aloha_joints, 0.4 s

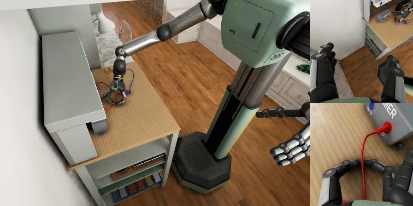R joints 42 32 -39 48 -57 -2 94, 672 -240 7, 35 55 -76, 92 -37 15, 0, tips 0 -12 129, 23 102 129, 0 6 131, -23 100 131. L joints 111 120 -80 140 -68 19 172, 386 404 414, 65 -34 -68, -56 -82 -13, 126, tips 0 76 145, 23 -74 147, 0 -74 147, -23 -74 147. Torso joints 923. Base. Camera 788 517 783, -32 -63 -71, -91 41 5
[1.937, 2.100, -1.390, 2.440, -1.181, 0.324, 3.004, 1.00, 0.000, 0.076, 0.145, 0.023, -0.074, 0.147, 0.000, -0.074, 0.147, -0.023, -0.074, 0.147, 0.726, 0.558, -0.683, 0.835, -1.002, -0.031, 1.638, 0.00, 0.000, -0.012, 0.129, 0.023, 0.102, 0.129, 0.000, 0.006, 0.131, -0.023, 0.100, 0.131, 0.923, 0.000, 0.000, 0.000]

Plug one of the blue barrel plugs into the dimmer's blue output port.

[1.937, 2.100, -1.390, 2.440, -1.182, 0.324, 3.004, 1.00, 0.000, 0.076, 0.145, 0.023, -0.074, 0.147, 0.000, -0.074, 0.147, -0.023, -0.074, 0.147, 0.703, 0.612, -0.643, 0.950, -1.045, -0.060, 1.698, 0.00, 0.000, -0.005, 0.129, 0.023, 0.102, 0.130, 0.000, 0.001, 0.130, -0.023, 0.102, 0.129, 0.923, 0.000, 0.000, 0.000]
